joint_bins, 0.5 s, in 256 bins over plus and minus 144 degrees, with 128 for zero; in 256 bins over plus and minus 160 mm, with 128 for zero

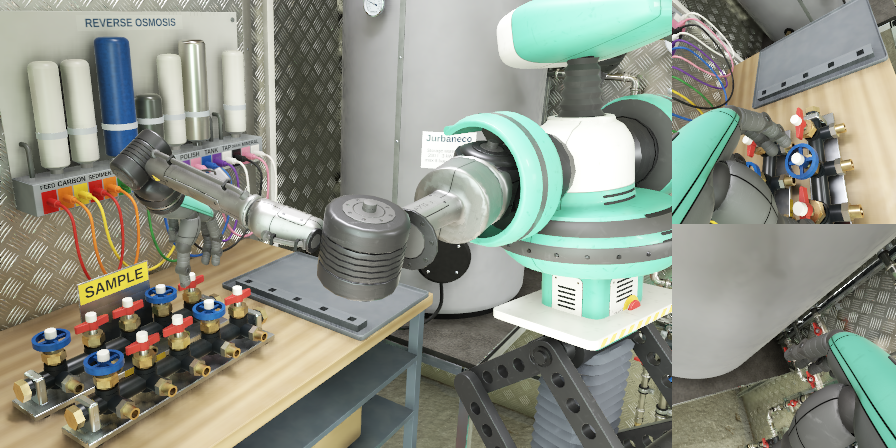R joints 75 122 -16 138 110 -95 56, 264 -355 400, -1 0 -100, 88 -48 -1, 96, tips 15 -12 123, 21 106 124, 4 106 125, -13 107 122, -28 104 102. L joints 108 111 -90 91 121 -88 -69, 314 552 216, 1 -1 -100, -63 78 -1, 70, tips 15 -4 124, 24 -89 126, 6 -89 125, -10 -41 66, -21 -39 60. Torso joints 247. Base. Camera -539 911 597, 76 -56 -32, -59 -81 1

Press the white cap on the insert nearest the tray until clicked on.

128 128 128 128 128 128 128 255 128 128 128 128 128 128 128 128 128 128 128 128 128 128 128 128 135 133 119 123 127 132 186 128 128 128 128 128 128 128 128 128 128 128 128 128 128 128 129 128 128 128
